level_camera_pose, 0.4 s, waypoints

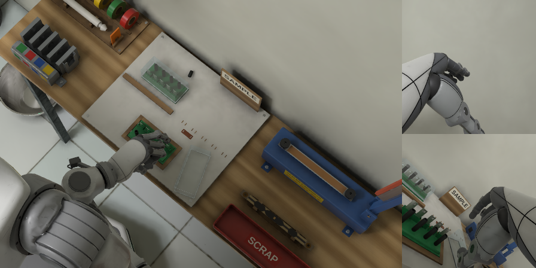R -91 1580 476, 58 79 18, 56 -56 61, 41, tips 13 12 129, 17 91 132, 7 47 80, -11 44 71. L -309 967 661, 96 28 -7, -17 33 -93, 104, tips 9 10 133, 25 -112 135, 7 -113 135, -11 -113 131. Camera 1665, 1 95 32, 100 -1 0
R477895369558579518556444561041t500500500i500500500m500500500r500500500 L423742415596528493483533407104t500500500i500500500m500500500r500500500

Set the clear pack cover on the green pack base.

R484894364539589523587456522041t500499501
